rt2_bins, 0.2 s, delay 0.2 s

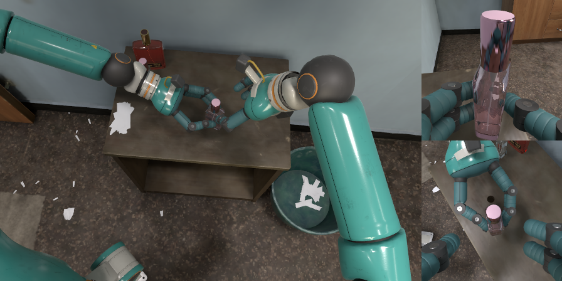R 532 150 238, -13 51 -85, 97 25 0, 60, tips 0 -39 146, 12 38 146, -12 38 146. L 522 193 126, 49 -79 -38, -85 -52 -1, 16, tips 0 17 144, 12 -16 145, -12 -17 145. Camera 296 -32 789, 26 26 -93, 76 -65 3

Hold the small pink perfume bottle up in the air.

0 128 136 118 128 128 128 173 128 133 127 128 125 128 128 125 128 128 128 128 128 128 128 253 128 128 128 128 128 128 128 128 128
